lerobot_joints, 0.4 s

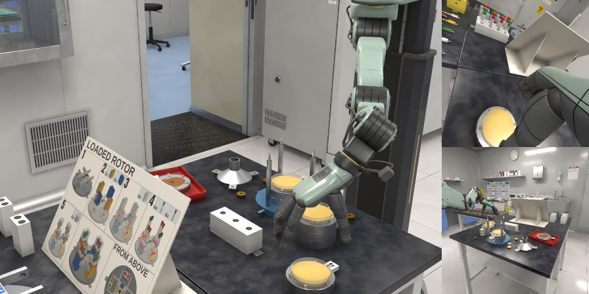R joints -28 68 37 -33 -88 67, 840 285 118, 4 5 -100, 75 -67 0, 115, tips 20 -13 147, 28 125 149, 5 126 150, -16 127 146. Torso joints 497. Base. Camera 1739 798 749, -70 -61 -38, -66 76 0
{"j1.pos": -27.8, "j2.pos": 67.9, "j3.pos": 37.2, "j4.pos": -33.1, "j5.pos": -87.6, "j6.pos": 67.0, "grip.pos": 100, "thumb_x.pos": 19.5, "thumb_y.pos": -13.3, "thumb_z.pos": 147.2, "index_x.pos": 27.6, "index_y.pos": 125.3, "index_z.pos": 149.0, "middle_x.pos": 4.8, "middle_y.pos": 125.8, "middle_z.pos": 150.1, "ring_x.pos": -16.1, "ring_y.pos": 126.5, "ring_z.pos": 145.8, "t1.pos": 496.9, "forward.pos": 0.0, "left.pos": 0.0, "turn_left.pos": 0.0}

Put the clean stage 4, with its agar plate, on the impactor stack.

{"j1.pos": -28.1, "j2.pos": 68.9, "j3.pos": 35.1, "j4.pos": -33.8, "j5.pos": -87.5, "j6.pos": 68.5, "grip.pos": 100, "thumb_x.pos": 19.7, "thumb_y.pos": -12.7, "thumb_z.pos": 147.7, "index_x.pos": 27.6, "index_y.pos": 125.5, "index_z.pos": 148.9, "middle_x.pos": 4.8, "middle_y.pos": 126.0, "middle_z.pos": 150.1, "ring_x.pos": -16.0, "ring_y.pos": 126.7, "ring_z.pos": 145.7, "t1.pos": 496.9, "forward.pos": 0.0, "left.pos": 0.0, "turn_left.pos": 0.0}
